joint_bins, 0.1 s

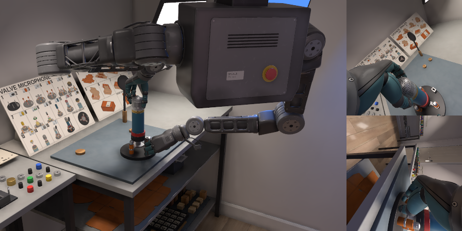R joints 16 16 -70 93 37 -25 -82, 357 168 37, 67 40 -62, -50 87 2, 4, tips 14 33 124, 15 61 126, 6 44 74, -10 40 66. L joints 68 58 -89 137 33 -97 105, 416 202 233, -1 1 -100, -90 -44 0, 54, tips 15 -12 124, 24 -81 125, 6 -81 125, -10 -40 66. Torso joints 502. Base. Camera -975 498 738, 89 -28 -37, -29 -96 3

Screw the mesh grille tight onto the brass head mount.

128 128 128 128 128 128 128 0 128 128 128 128 128 128 128 128 128 128 128 128 128 128 128 128 128 128 128 138 128 126 128 128 130 128 128 130 128 128 128 128 128 128 128 128
